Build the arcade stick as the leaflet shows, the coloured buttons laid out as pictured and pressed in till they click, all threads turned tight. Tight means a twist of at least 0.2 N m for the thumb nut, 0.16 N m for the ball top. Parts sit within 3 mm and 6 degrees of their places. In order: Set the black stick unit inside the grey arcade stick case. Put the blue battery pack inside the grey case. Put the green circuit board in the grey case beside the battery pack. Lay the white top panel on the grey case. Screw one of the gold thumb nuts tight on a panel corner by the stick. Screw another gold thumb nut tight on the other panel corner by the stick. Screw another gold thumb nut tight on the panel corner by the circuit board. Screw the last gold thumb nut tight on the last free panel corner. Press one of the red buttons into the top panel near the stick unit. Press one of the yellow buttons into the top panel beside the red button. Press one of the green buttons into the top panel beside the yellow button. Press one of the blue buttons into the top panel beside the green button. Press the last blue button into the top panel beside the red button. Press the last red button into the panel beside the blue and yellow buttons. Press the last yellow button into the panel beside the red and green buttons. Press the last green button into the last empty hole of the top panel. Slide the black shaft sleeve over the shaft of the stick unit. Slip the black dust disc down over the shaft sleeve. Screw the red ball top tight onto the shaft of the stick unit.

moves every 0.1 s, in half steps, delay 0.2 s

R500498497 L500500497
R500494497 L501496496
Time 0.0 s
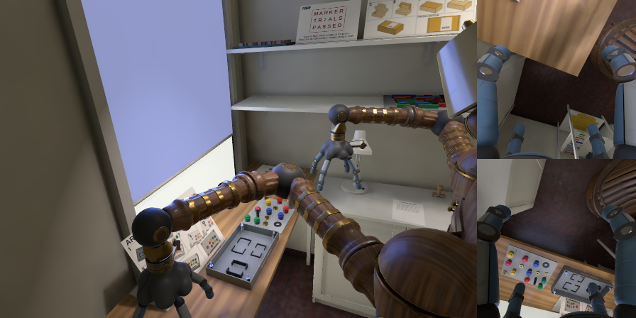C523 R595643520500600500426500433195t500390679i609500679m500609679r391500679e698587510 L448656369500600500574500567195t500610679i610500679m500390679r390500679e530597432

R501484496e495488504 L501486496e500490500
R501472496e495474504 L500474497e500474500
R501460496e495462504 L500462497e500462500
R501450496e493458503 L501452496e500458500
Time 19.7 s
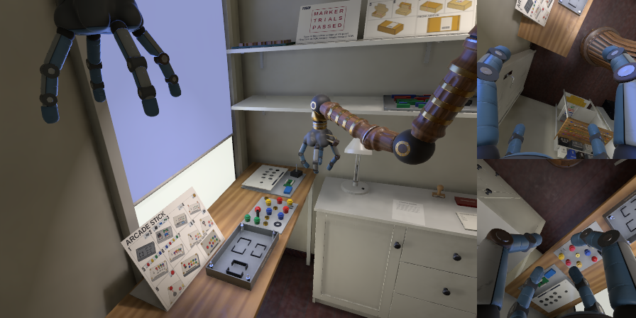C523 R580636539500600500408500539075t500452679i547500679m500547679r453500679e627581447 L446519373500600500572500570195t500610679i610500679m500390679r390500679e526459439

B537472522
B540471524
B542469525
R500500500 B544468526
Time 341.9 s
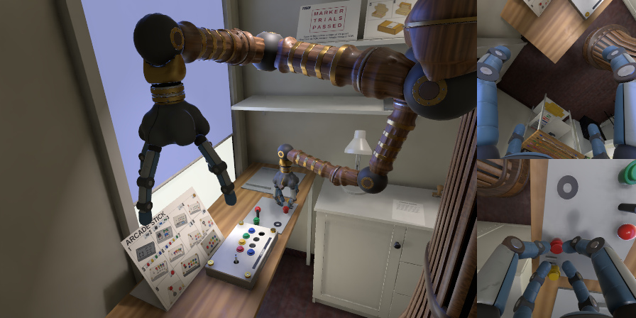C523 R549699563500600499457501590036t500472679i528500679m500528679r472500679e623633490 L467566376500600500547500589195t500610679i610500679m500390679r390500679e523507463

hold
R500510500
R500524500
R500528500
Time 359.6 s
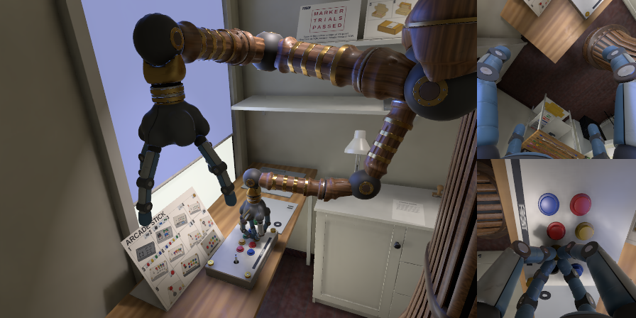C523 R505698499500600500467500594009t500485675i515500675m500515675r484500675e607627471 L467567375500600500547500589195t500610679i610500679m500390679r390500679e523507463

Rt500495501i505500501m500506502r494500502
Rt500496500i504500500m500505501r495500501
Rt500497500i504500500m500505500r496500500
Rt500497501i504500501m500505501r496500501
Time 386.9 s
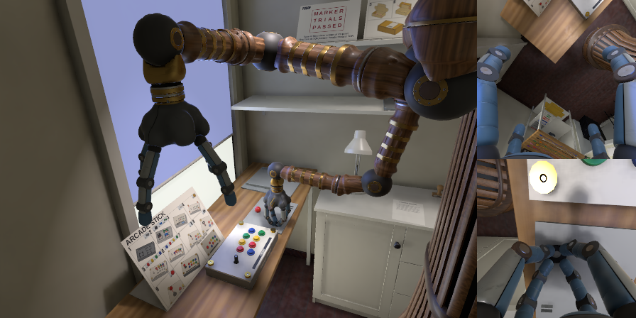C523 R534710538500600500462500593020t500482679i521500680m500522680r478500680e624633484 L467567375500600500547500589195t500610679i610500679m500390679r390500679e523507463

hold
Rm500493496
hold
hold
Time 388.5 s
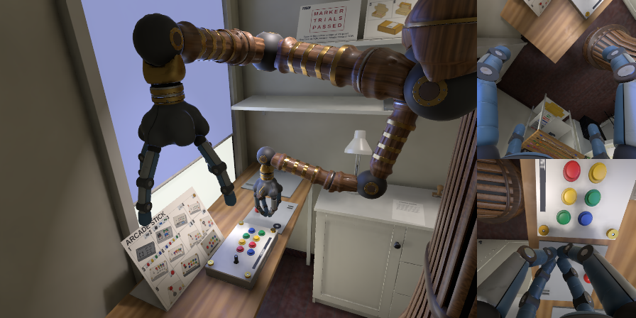C523 R520683517500600500462500593004t500489679i513500680m500513679r486500679e616631478 L467567375500600500547500589195t500610679i610500679m500390679r390500679e523507463

Rm500493499r508500499
Rt500507497i490499495m500492496r508499496
R505502504500500500500t500506497i492499495r507499496
R510506510t500497498i501500497m500502497r498500497
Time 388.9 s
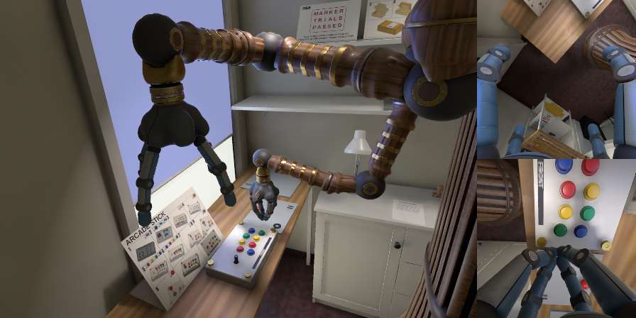C523 R517683513500600500462500592002t500490681i512500682m500512682r488500682e614630476 L467567375500600500547500589195t500610679i610500679m500390679r390500679e523507463

R519514521t500485500i515500499m500514499r487500498
R531528535500498500500t500480500i521500500m500520500r481500499
R539540546t500483499i516500499m500517500r484500500
R544550555500498500500
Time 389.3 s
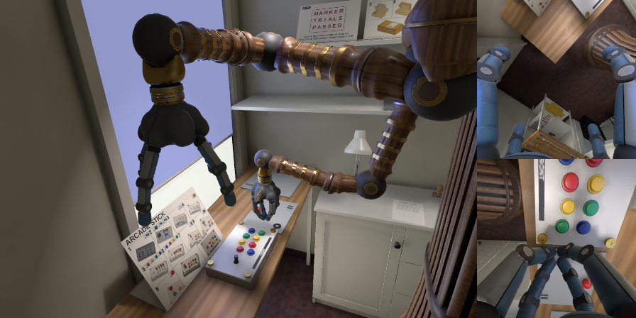C523 R520685517500600500461500592016t500482680i518500679m500517679r482500678e615630477 L467567375500600500547500589195t500610679i610500679m500390679r390500679e523507463

R545550556
R542546551499498503500m500501500
R534540542
R525532529500498500500
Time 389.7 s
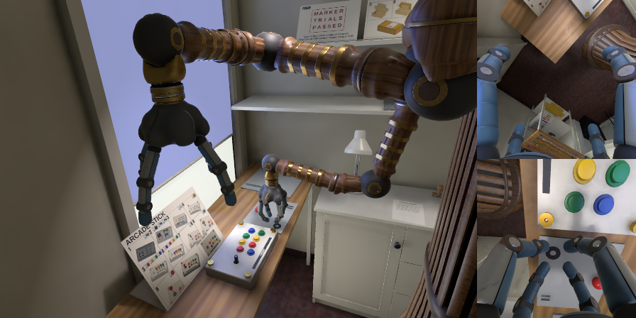C523 R529696528500600500460500592042t500469679i530500679m500531679r469500679e621632482 L467566375500600500547500589195t500610679i610500679m500390679r390500679e522507462

R518520519
R510510508
hold
R502498499
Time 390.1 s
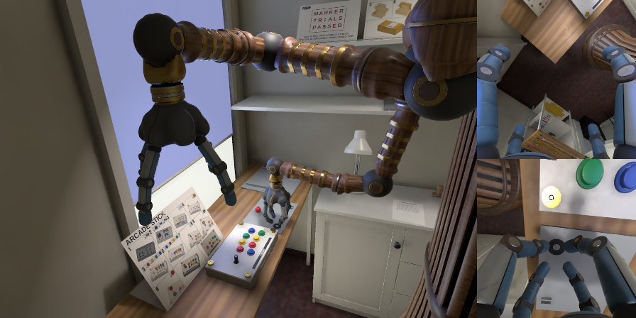C523 R533703534500600500459500591042t500469679i530500679m500531679r469500679e625633484 L467567375500600500546500589195t500610679i610500679m500390679r390500679e523507463

hold
R502504499
R502518499
R503528501
R501530502
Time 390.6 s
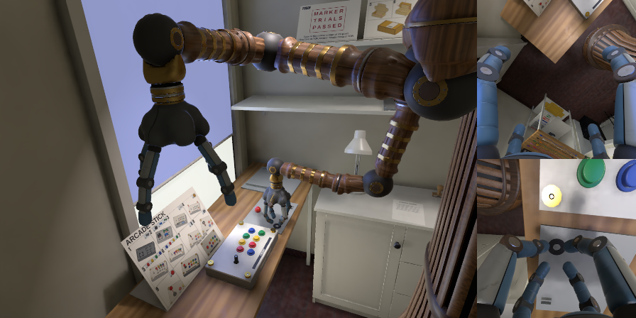C523 R533703534500600500459500591042t500469679i530500679m500531679r469500679e625633484 L467567375500600500547500589195t500610679i610500679m500390679r390500679e523507463

R502526499
R502512499
hold
hold
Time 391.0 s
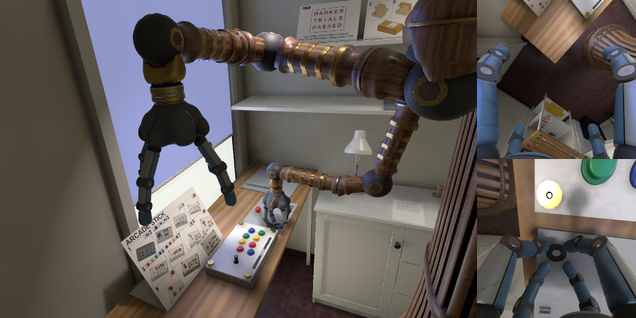C523 R533710534500600500459500591042t500469679i530500679m500531679r469500679e625633484 L467567375500600500547500589195t500610679i610500679m500390679r390500679e523507463

Rt500504500i496500500m500496500r504500500
Rm500495500r505500500
Rt500504500i496500500m500495500r505500500
Rt500504500i495500500m500495500r505500500
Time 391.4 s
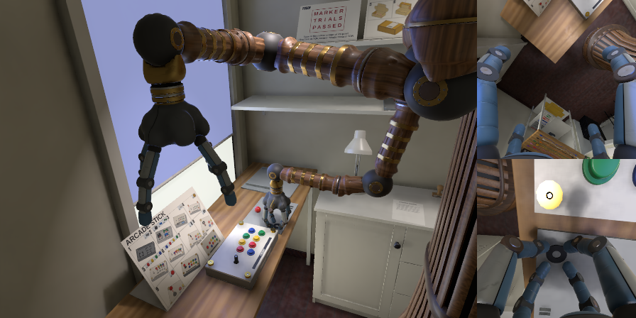C523 R533710534500600500459500591038t500471679i529500679m500529679r471500679e625633484 L467567375500600500546500589195t500610679i610500679m500390679r390500679e523507463

Rt500504500m500495500r505500500
Rt500504500i495500500m500495500r505500500
Rt500504500i495500500m500495500r505500500
Rt500504500i495500500m500495500r506500500
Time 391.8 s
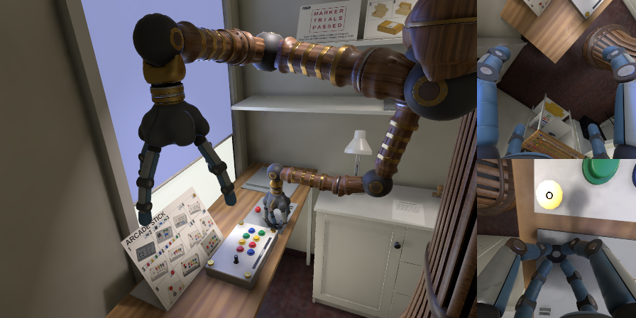C523 R533710534500600500459500591027t500476679i524500679m500523679r477500679e625633484 L467567375500600500547500589195t500610679i610500679m500390679r390500679e523507463

Rt500504500i495500500m500494500r506500500
Rt500505500i500500499m500494499r506500499
Rt500505500i500500499m500499499r501500499
Rt500501499i495500498m500495498r505500498
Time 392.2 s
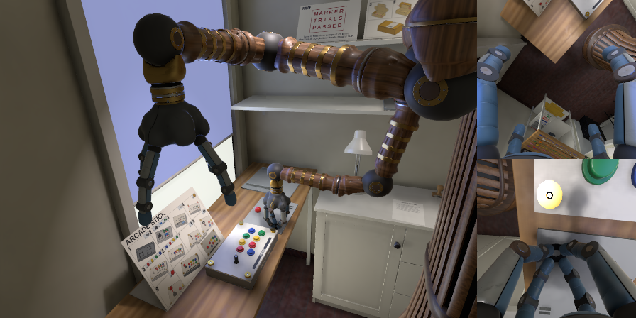C523 R533709534500600500459500591018t500481679i521500680m500519680r481500680e625633484 L467566375500600500547500589195t500610679i610500679m500390679r390500679e523507463

Rt500504497i490500496m500491495r509500495
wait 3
R503482498m500491496
R503460498
R501436497
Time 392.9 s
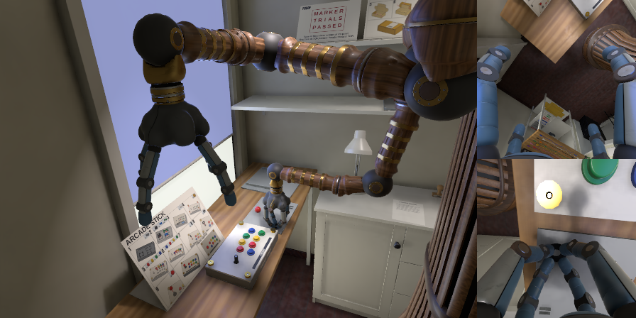C523 R533710534500600500459500591017t500481679i521500680m500518680r481499680e625633484 L467567375500600500547500589195t500610679i610500679m500390679r390500679e523507463

R498420494
R489414481
R476420465e462490480
R460440445e454488471
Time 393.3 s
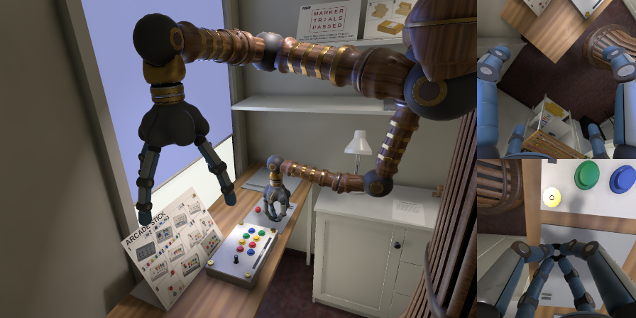C523 R533697534500600500459500591017t500481679i521500680m500518680r481499680e625633484 L467567375500600500547500589195t500610679i610500679m500390679r390500679e523507463

R447460425e452486468
R443480416e452484468
R442492414500502500500
R442498414
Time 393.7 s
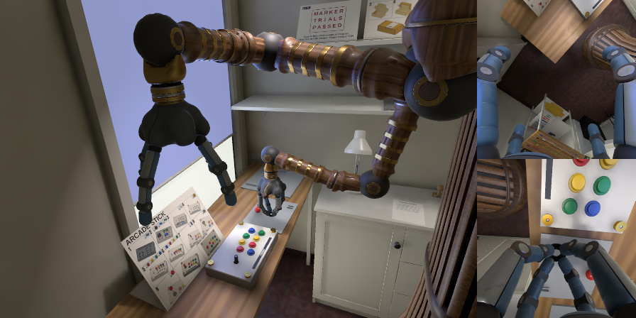C523 R524684523500600500459500591017t500481679i521500680m500518680r481499680e618632479 L467567375500600500546500589195t500610679i610500679m500390679r390500679e523507463

R442498414
R443496416
R443496416
R443498416
